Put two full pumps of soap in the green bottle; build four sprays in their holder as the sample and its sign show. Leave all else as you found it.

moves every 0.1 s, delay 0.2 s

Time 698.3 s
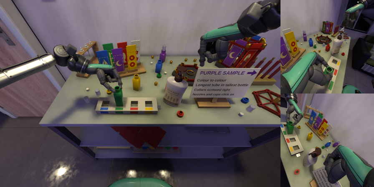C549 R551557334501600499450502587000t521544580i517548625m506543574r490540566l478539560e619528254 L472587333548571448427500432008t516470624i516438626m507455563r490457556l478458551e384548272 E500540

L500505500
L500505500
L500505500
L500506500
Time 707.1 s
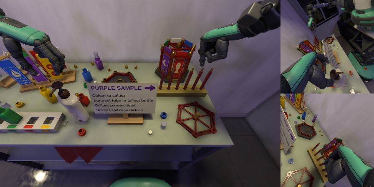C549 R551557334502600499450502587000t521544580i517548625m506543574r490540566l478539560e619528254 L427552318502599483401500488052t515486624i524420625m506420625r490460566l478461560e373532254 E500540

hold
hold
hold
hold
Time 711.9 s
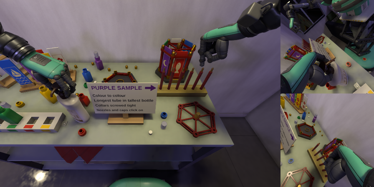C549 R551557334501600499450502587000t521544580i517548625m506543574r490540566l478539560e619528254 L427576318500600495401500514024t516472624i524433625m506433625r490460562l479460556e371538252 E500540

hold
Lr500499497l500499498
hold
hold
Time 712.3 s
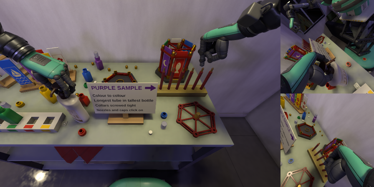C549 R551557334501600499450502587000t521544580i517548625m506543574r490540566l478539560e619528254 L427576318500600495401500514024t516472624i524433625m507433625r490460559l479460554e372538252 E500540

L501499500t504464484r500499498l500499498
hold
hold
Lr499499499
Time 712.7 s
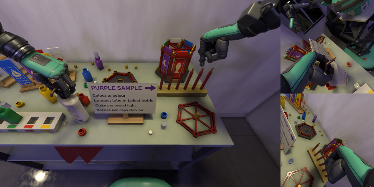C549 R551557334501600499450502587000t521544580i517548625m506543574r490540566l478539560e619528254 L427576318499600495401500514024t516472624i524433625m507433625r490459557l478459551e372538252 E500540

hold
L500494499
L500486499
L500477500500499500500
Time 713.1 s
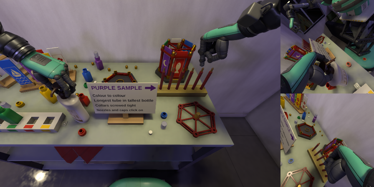C549 R551557334501600499450502587000t521544580i517548625m506543574r490540566l478539560e619528254 L427576318499600495401500514024t516472624i524433625m507433625r490458556l478458551e372538252 E500540

L500470500500497500500
L501466502500495500500e501491504
L502466506500494500500
L504471512500492500500
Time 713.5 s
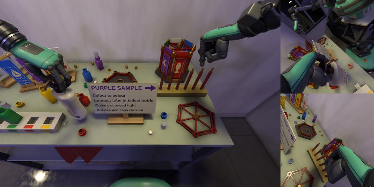C549 R551557334501600499450502587000t521544580i517548625m506543574r490540566l478539560e619528253 L427564318500600495401500510024t516472624i524433625m507433625r490458556l478458551e372535253 E500540

L506477520500490500500
L508482526500488500500
L509485529500488500500
L509487530500488500500
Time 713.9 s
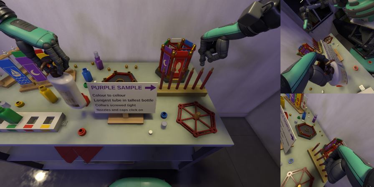C549 R551557334502600499450502587000t521544580i517548625m506543574r490540566l478539560e619528254 L429554325500600495400500499024t516472624i524433625m507433625r490458556l478458551e374533257 E500540

L509488530500487500500
L510489530500487500500
L511489529501487500500e512492517
L513491529501487500500
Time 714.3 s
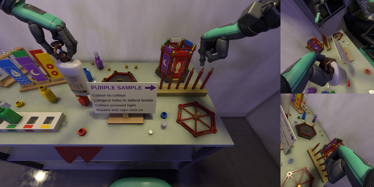C549 R551557334502600499450502587000t521544580i517548625m506543574r490540566l478539560e619528253 L433549338501600494402500480024t516472624i524433625m507433625r490458556l478458551e379532266 E500540

L514492529501487500500
L516494528501487500500
L518495527501487500500
L520498526501487500500
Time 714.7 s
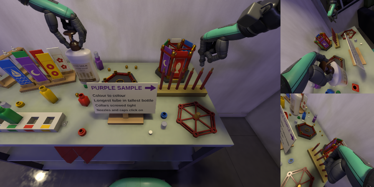C549 R551557334502600499450502587000t521544580i517548625m506543574r490540566l478539560e619528253 L440546352502600495409500459024t516472624i524433625m507433625r490458556l478458551e386529276 E500540

L522499525501487500500
L523500524501487500500
L524502523500488500500
L524503522500488500500e517493512
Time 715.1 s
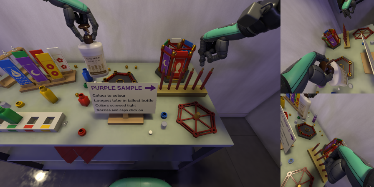C549 R551557334502600499450502587000t521544580i517548625m506543574r490540566l478539560e619528253 L449546363503600496418500442024t516472624i524433625m507433625r490458556l478458551e394528283 E500540

L525503521501487500500
L525503520501487500500
L526505519501488500500
L526506519501488500500
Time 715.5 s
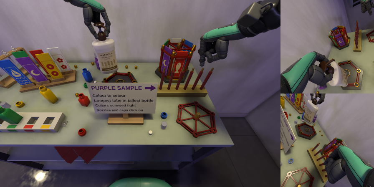C549 R551557334502600499450502587000t521544580i517548625m506543574r490540566l478539560e619528253 L460548372504600496430499428024t516472624i524433625m507433625r490458556l478458551e402525289 E500540

L527506518501487500500
L528507516500487500500
L528508514500487500500
L528510513501487500500
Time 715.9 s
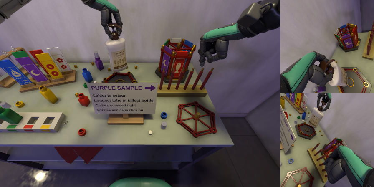C549 R551557334502600499450502587000t521544580i517548625m506543574r490540566l478539560e619528253 L471551380504600496445499417024t516472624i524433625m507433625r490458556l478458551e412524294 E500540

L529512512501487500500
L529513509500487500500e524497506
L529513508500487500500
L528513506501488500500
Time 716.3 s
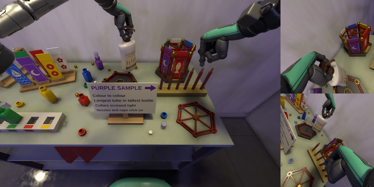C549 R551557334502600499450502587000t521544580i517548625m506543574r490540566l478539560e619528253 L482556385505600497460499408024t516472624i524433625m507433625r490458556l478458551e420524297 E500540

L528516504501488500500
L528516504500487500500
L529516504500487500500
L529515503501488500500
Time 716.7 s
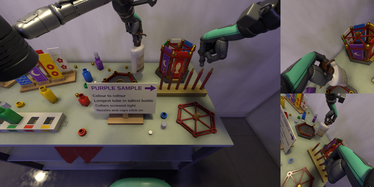C549 R551557334502600499450502587000t521544580i517548625m506543574r490540566l478539560e619528253 L496564388505600498480499402024t516472624i524433625m507433625r490458556l478458551e434525299 E500540

L529515503501488500500
L525515503500489500500
L519516502500492500500
L511512501500495500500
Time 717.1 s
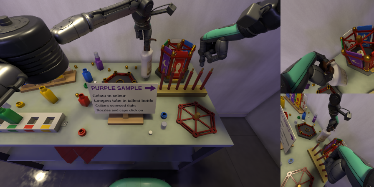C549 R551557334502600499450502587000t521544580i517548625m506543574r490540566l478539560e619528254 L507570389505600499496500400024t516472624i524433625m507433625r490458556l478458551e446527300 E500540

hold
L500499500
L500498499
hold
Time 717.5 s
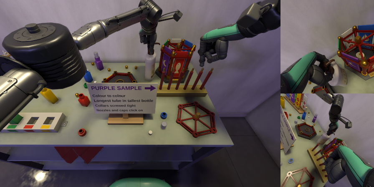C549 R551557334501600499450502587000t521544580i517548625m506543574r490540566l478539560e619528253 L511574390505600499502499400024t516472624i524433625m507433625r490458556l478458551e455529298 E500540

L500499499
L500501500
L500504500
L500505500
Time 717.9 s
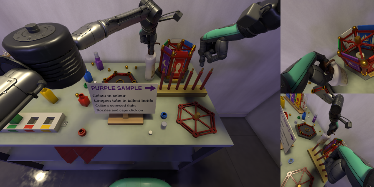C549 R551557334501600499450502587000t521544580i517548625m506543574r490540566l478539560e619528253 L511575390505600500502499400024t516472624i524433625m507433625r490458556l478458551e455529299 E500540

L500505499
L500504499
L500498500
L499498501
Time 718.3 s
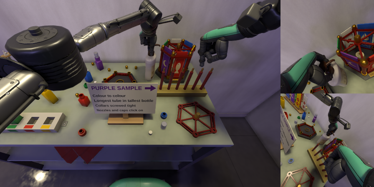C549 R551557334501600499450502587000t521544580i517548625m506543574r490540566l478539560e619528254 L511576390505600500502500400024t516472624i524433625m507433625r490458556l478458551e455530299 E500540

hold
hold
hold
L500499499
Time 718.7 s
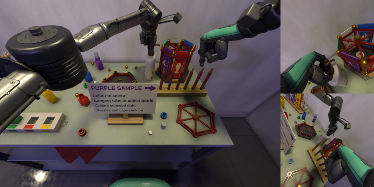C549 R551558334501600499450502587000t521544580i517548625m506543574r490540566l478539560e619528253 L511576390505600499502499400024t516472624i524433625m507433625r490458556l478458551e455530299 E500540

Lt503472489i497516495m499515494r500499500
Lt501490498i499505499m500505499
Lt500501500i500499500m500499500r500501500
Lt500501500i500499500r500501500
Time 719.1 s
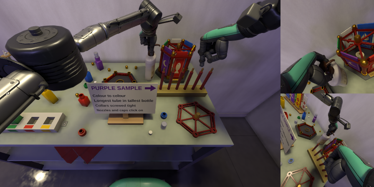C549 R551557334501600499450502587000t521544580i517548625m506543574r490540566l478539560e619528254 L511576390505600500502499400025t516473624i524433625m506433625r490457556l478458551e455530299 E500540

Lt500501500i500498500m500498500
L500500500t500501500i500498500m500498500
Lt500506500i500494500m500494500r500500501l500501501
Lt499512499i500489500m500489500r500502503l501502503
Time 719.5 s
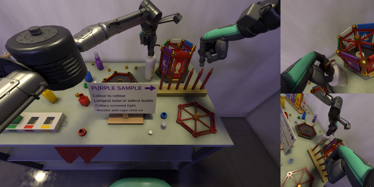C549 R551557334501600499450502587000t521544580i517548625m506543574r490540566l478539560e619528254 L511576390505600500502499400030t516476625i525430625m507431625r490458556l478458551e455530299 E500540

Lt499513499i499490500r500501506l501502505
Lt499508500i499495500r500501504
Lt500502500r500500503
Lr500500502l500500502
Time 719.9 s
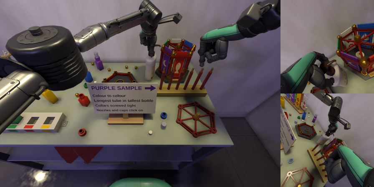C549 R551557334501600499450502587000t521544580i517548625m506543574r490540566l478539560e619528254 L511576390505600500502499400053t515488624i524420625m507420625r490460561l479461555e455530299 E500540

L500497499t500498500r500500502
L500487499r500500502l500500502
L499475500r500500502
L500469499r500500502l501500502
L500468499r500500502
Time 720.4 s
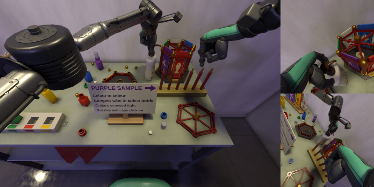C549 R551557334501600499450502587000t521544580i517548625m506543574r490540566l478539560e619528253 L511573390505600500502499400052t515487624i524420625m507420625r490460564l478461558e456528298 E500540

L500470499
L499475499
L500485499
hold
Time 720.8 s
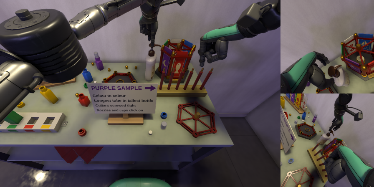C549 R551557334501600499450502587000t521544580i517548625m506543574r490540566l478539560e619528254 L511560390505600500502499400052t515487624i524420625m507420625r490460566l479461559e458522297 E500540

hold
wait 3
L499500500
hold
hold
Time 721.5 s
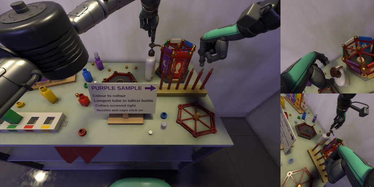C549 R551557334501600499450502587000t521544580i517548625m506543574r490540566l478539560e619528254 L511557390505600500502499400052t515487624i524420625m507420625r490460566l479461559e458522297 E500540

hold
R506498511 L488495493501503500500t500495500i500505500m500505500
R514497524 L475491485501507501500e443495508
R518496536 L462490478500510501500i500505500m500505500e430496503
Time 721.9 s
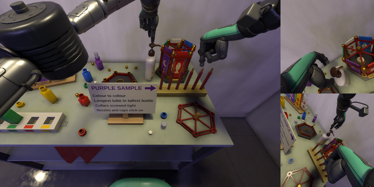C549 R552557336501600499450502587000t521544580i517548625m506543574r490540566l478539560e618528254 L509557389505600500501500400050t515486624i524421625m507421625r490460566l479461559e453522298 E500540

R520496541501500501500 L457491473499512500500t499500500i500501500m500501500e429498496
R522496542 L455493471499513500500t500491499i500505499m500505499r500500499l500500499e432501490
R523495540 L455495471500513501500t500499500i500501500m500502500r500500501l500500501
R519496533 L455501471500513501500t501493499i500504499m500504499r500500499l500500499
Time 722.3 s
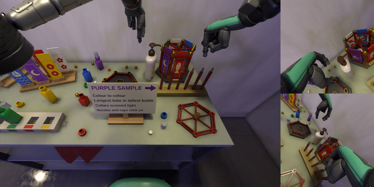C549 R560556352500600499450501587000t521544580i517548625m506543574r490540566l478539560e615527262 L492553378504600500484501401041t515481624i524426625m507426625r490460566l479461559e424521297 E500540

R513497524501501500500 L454506471499513501500t500502501i500499501m500499501r500500501l500500501
R506498512 L454511471499513501500m500499500
R502499503501500500500 L456513472499513501500e455510471
L457517472499513501500t500501500
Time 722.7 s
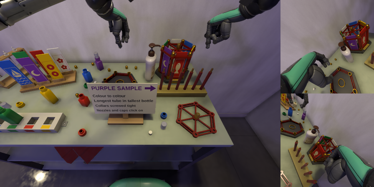C549 R566555363500600499451501587000t521544580i517548625m506543574r490540566l478539560e611527268 L475555368503600500469501405035t515478624i524428625m507428625r490460566l479461560e406524291 E500540

L458519473500512501500
R500500500 L458523474500512501500
L460526475500513501500
L462529476500513501500
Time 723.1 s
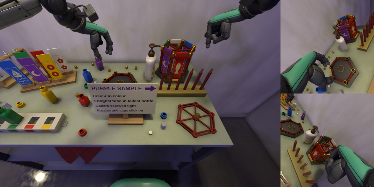C549 R566555363500600500451500587000t521544580i517548625m506543574r490540566l478539560e611527268 L455564356501600500450501413038t515480624i524427626m507427625r490460566l478461560e384531274 E500540

L464531477500512500500
L465534478500512500500
L467536479500512501500
L468536481500512501500
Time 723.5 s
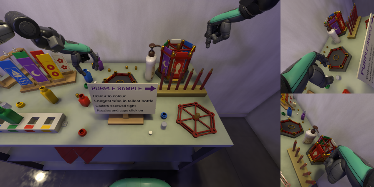C549 R566555363500600500451500587000t521544580i517548625m506543574r490540566l478539560e611527268 L439578346501600500435501424038t515480624i524427626m507427625r490460566l479461560e374536259 E500540

L471534482500511501500
L479530487500508501500
L489525493
L496515498499502500500
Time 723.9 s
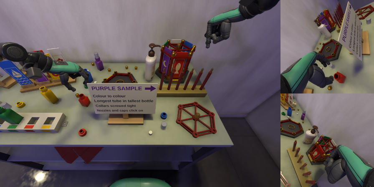C549 R566555363500600500451500587000t521544580i517548625m506543574r490540566l478539560e611527268 L427592338500600501424501435038t515480624i524427626m507427625r490460566l479461560e371538249 E500540

hold
L500499500500500500500
hold
L501500500t500498500i500502499m500502500
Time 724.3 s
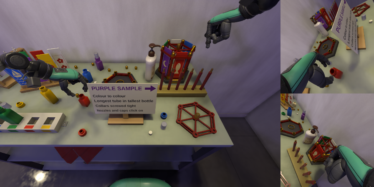C549 R566555363500600500451500587000t521544580i517548625m506543574r490540566l478539560e611527268 L426596338500600500423500436038t515480624i524427626m507427625r490460566l479461560e370539249 E500540

L501508499t500493499i500505499r500500499l500500499
L502515499t500498500i500502500
L501517499t500493499i500504500m500503500
L501514499t500502500i500499500m500501500
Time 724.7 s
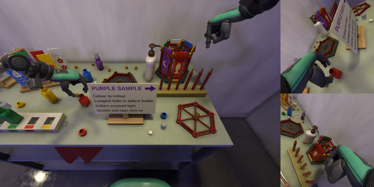C549 R566555363500600500451500587000t521544580i517548625m506543574r490540566l478539560e611527268 L426598338500600500423500436032t515476624i524430625m507429625r490460566l478461560e371539249 E500540

L500508499
Lm500499500r500500501
L500500500
hold
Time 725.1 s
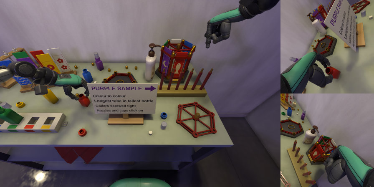C549 R566555363500600500451500587000t521544580i517548625m506543574r490540566l478539560e611527268 L427603337500600500423500436032t515477624i524430625m507430625r490460566l478461559e371540249 E500540

Lt500498500i500502500m500502500
L500500500t500496500i500504500m500505500
hold
Lt500496500i500504500m500505500
L500500500i500504500m500505500
Lt500497500i500504500m500505500
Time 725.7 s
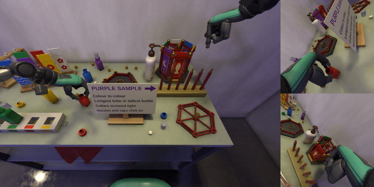C549 R566555363500600500451500587000t521544580i517548625m506543574r490540566l478539560e611527268 L427603337500600500423500436025t515473624i524433625m507434625r490460566l478461559e371540250 E500540

Lt500497500i500504500m500505500
Lt500497500i500504500m500505500
Lt500502500i500504500m499500500
L500498500i500505500m500499500
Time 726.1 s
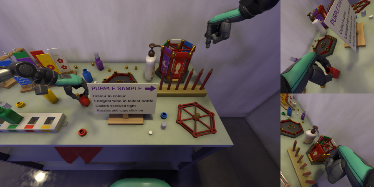C549 R566555363500600500451500587000t521544580i517548625m506543574r490540566l478539560e611527268 L427603338500600500423500436018t515472624i524438625m507439626r490460566l478461559e371540250 E500540

L500490499t500495499i500501500m500503499r500500499
L501479499500499500500t501487497i499502499m500506498r500500497l501500498
L504468498500497500500
L507461496500495500500t501488497i499504498m499506497r500500497l501499497
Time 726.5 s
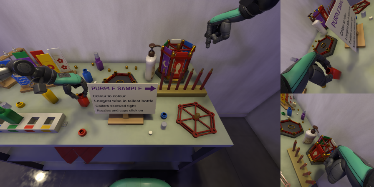C549 R566555363500600500451500587000t521544580i517548625m506543574r490540566l478539560e611527268 L427599337500600500423500436017t515471624i524440626m507440625r490460565l478461559e371539249 E500540

L509458494500493500500i499506498r500500497
L510457494500493500500t500488497m500507497r500500497l501500498
L511457494499493500500t500486496i499506498m500507497r500500497l500500498e499490500
L510460495499493500500t501484496i499507498m500508497r500500497l500500498e500490502
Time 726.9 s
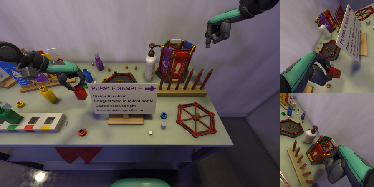C549 R566555363500600500451500587000t521544580i517548625m506543574r490540566l478539560e611527268 L430582335500600501429500429015t516470624i523440625m506440625r490460562l479460556e370536247 E500540

L508468496500494500500t501484495l500500498
L506478496500496500500r500499497l500499498
L502489498l500499498
hold
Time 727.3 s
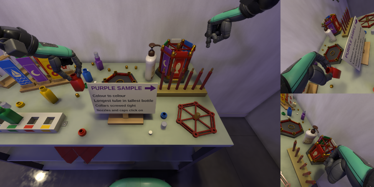C549 R566554363500600500451500587000t521544580i517548625m506543574r490540566l478539560e611527268 L434568333500600500436500423015t516470624i524439625m506440625r490460559l479460553e370533247 E500540

L500499500
Lt500485495r500499499l500499499
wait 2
Lm500509496r499499499 B500502500
B500506500
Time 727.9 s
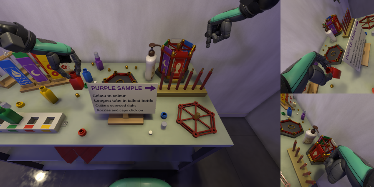C549 R566554363500600500451500587000t521544580i517548625m506543574r490540566l478539560e611527268 L434567333500600500436500423015t516469624i524439625m506440625r490459557l478458551e370532248 E500540

B500513500
L498501500 B500520500
B500527500
B500533500
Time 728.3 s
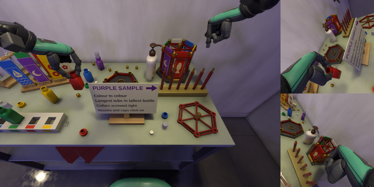C549 R566555363500600500451500587000t521544580i517548625m506543574r490540566l478539560e608527268 L434567333499600500436500423015t516470624i524440625m507440625r490458556l478458551e368532248 E500540

B500539499
B501545499
B501550499
B500554500
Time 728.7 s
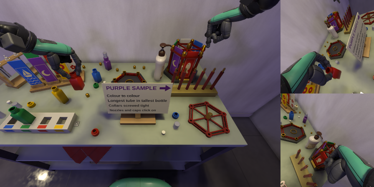C549 R566554363500600500451500587000t521544580i517548625m506543574r490540566l478539560e608527268 L434567333499600500436500423015t516470624i524440625m507440625r490458556l478458551e367533248 E500540

B500557500
B500560500
B500563499
B500564499
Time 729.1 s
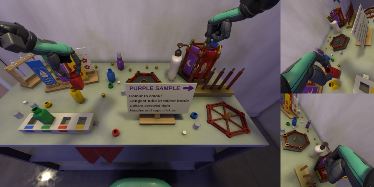C549 R566554363500600500451500587000t521544580i517548625m506543574r490540566l478539560e607527268 L434567333500600500436500423015t516470624i524440625m507440625r490458556l478458551e367533248 E500540

B501565499
B501565500
B500565500
B500563500
